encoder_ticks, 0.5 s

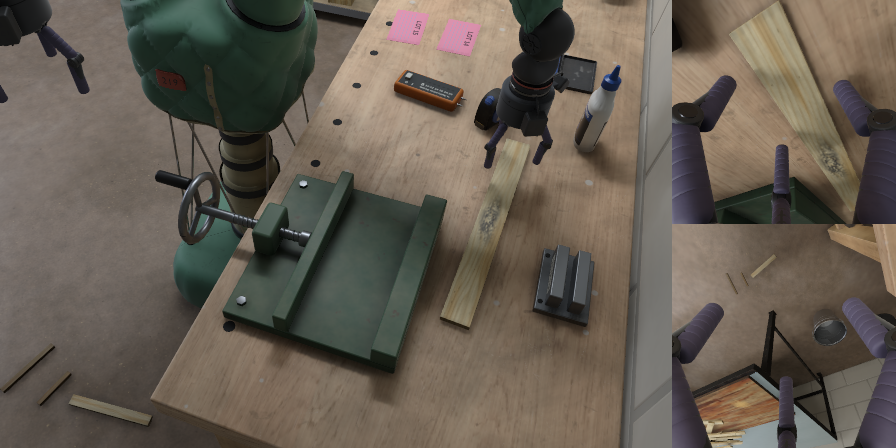R joints -31 38 6 70 -17 78 37, 549 63 301, 0 0 -100, 0 100 0, 102. L joints 70 17 10 98 -11 36 -67, 193 664 40, 0 0 -100, 7 100 0, 88. Torso joints 264. Camera 996 627 785, -58 -21 -79, -34 94 0
1692,2479,2113,2843,1850,2934,2465,102,2850,2247,2165,3160,1918,2455,1291,88,264

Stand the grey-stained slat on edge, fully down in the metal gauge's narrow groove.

1692,2479,2113,2843,1850,2934,2465,102,2854,2277,2180,3149,1907,2419,1299,88,264
